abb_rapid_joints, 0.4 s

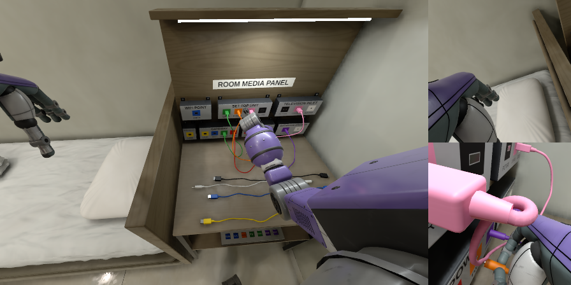R joints 41 19 8 79 -26 -87 105, 510 -495 858, 39 -15 -91, -37 -93 0, 0, tips 18 35 107, 19 55 109, 6 45 62, -10 43 55. L joints 98 45 -50 122 63 -107 61, 468 152 1187, 0 0 -100, -100 0 0, 96, tips 15 12 123, 21 -106 124, 4 -106 125, -13 -107 122. Torso joints 484. Base. Head -27 46. Camera 131 -36 1376, 62 -31 -72, -45 -89 0
T_ROB_R: MoveAbsJ [40.8,18.9,8.3,78.6,-26.1,-86.9,104.9], vmax, fine, tool0;
T_ROB_R: g_MoveTo 0.1;
T_ROB_R: Set_thumb [17.6,35.0,106.6];
T_ROB_R: Set_index [18.5,55.1,109.0];
T_ROB_R: Set_middle [6.3,44.9,62.4];
T_ROB_R: Set_ring [-10.0,43.1,55.5];
T_ROB_L: MoveAbsJ [97.9,45.0,-49.7,121.6,63.0,-107.4,60.6], vmax, fine, tool0;
T_ROB_L: g_MoveTo 96.0;
T_ROB_L: Set_thumb [15.1,12.0,123.1];
T_ROB_L: Set_index [21.1,-105.7,124.2];
T_ROB_L: Set_middle [4.0,-106.2,125.3];
T_ROB_L: Set_ring [-12.5,-106.9,121.5];
Set_torso [483.7];
Set_base [0.0,0.0,0.0];
Set_head [-26.8,45.8];

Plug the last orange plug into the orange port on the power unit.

T_ROB_R: MoveAbsJ [41.8,19.0,8.2,77.5,-25.8,-87.4,104.1], vmax, fine, tool0;
T_ROB_R: g_MoveTo 0.6;
T_ROB_R: Set_thumb [19.4,47.0,99.7];
T_ROB_R: Set_index [21.4,42.2,101.0];
T_ROB_R: Set_middle [6.3,44.8,62.8];
T_ROB_R: Set_ring [-10.0,43.1,55.8];
